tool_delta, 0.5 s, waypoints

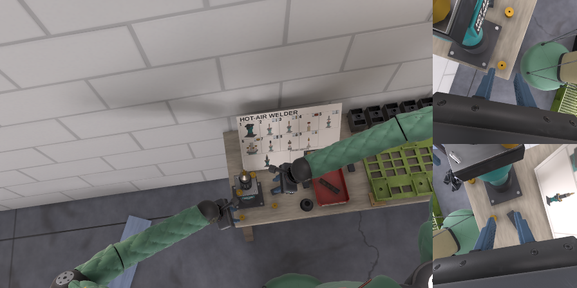R 75 1473 407, -42 91 -1, -1 0 100, 35. L -97 1512 296, 42 90 11, 25 0 -97, 35. Camera 1621, -11 92 37, 99 11 0

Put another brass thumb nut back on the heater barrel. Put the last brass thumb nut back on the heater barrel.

R458446591480500543500 L491494564494500514500
